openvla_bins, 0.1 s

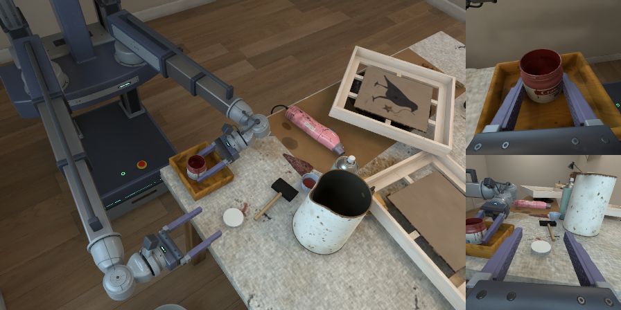R -65 172 825, 76 -44 48, 64 65 -41, 70. L -114 48 1009, -82 57 1, -50 -72 48, 55. Camera 873, 8 -59 -81

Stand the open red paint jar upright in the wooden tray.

128 128 128 128 128 128 223 128 128 128 128 128 128 218
